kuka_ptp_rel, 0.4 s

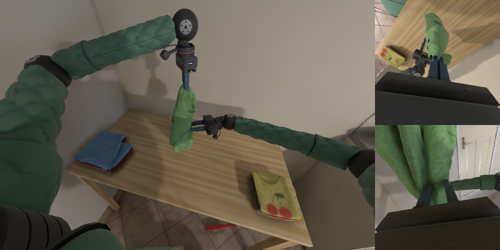R joints 69 34 -89 103 -16 44 -97, 646 130 1094, -40 92 -4, -92 -40 0, 32. L joints 96 46 -77 116 102 -104 -165, 671 166 1307, 0 0 -100, 82 57 0, 2. Torso joints 788. Base. Camera 148 23 1555, 73 19 -66, 25 -97 0

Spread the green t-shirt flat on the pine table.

R: PTP_REL {A1 0.49, A2 -0.28, A3 -0.62, A4 0.22, A5 0.61, A6 -0.60, A7 -0.40}
L: PTP_REL {A1 0.05, A2 -0.03, A3 0.03, A4 -0.03, A5 0.06, A6 -0.05, A7 0.01}
L: GRIP(0.0)
SET_torso({t1 -0.8})
